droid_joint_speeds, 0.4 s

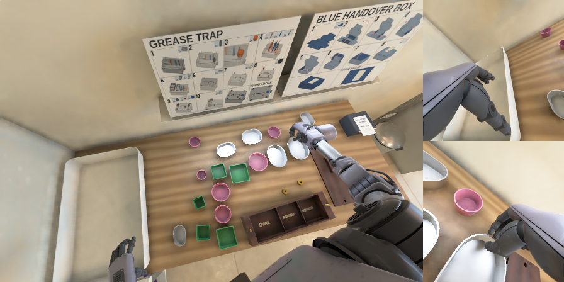R joints -14 43 66 48 -30 2, 307 -631 833, -11 4 -99, 94 -33 -12, 16, tips 15 31 124, 22 63 126, 5 62 125, -11 40 66, -27 37 60. L joints -52 0 139 0 -43 0, 224 271 1000, 12 0 -99, -99 0 -12, 96, tips 15 12 123, 26 -105 124, 5 -106 125, -16 -106 122, -40 -102 103. Torso joints 642. Base. Head -31 68. Camera 209 -30 1731, 33 -20 -92, -52 -85 0

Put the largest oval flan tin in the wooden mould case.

[0.01, 0.00, 0.00, 0.00, 0.00, 0.00, 0.90, 0.000, 0.010, 0.000, 0.000, -0.013, 0.002, 0.000, -0.010, 0.000, 0.000, 0.000, 0.000, 0.000, 0.000, 0.000, 0.00, 0.00, 0.00, 0.00, 0.00, 0.00, 0.00, 0.000, 0.000, 0.000, 0.000, 0.000, 0.000, 0.000, 0.000, 0.000, 0.000, 0.000, 0.000, 0.000, 0.000, 0.000, 0.000, 0.000, 0.000, 0.000, 0.00, 0.00]
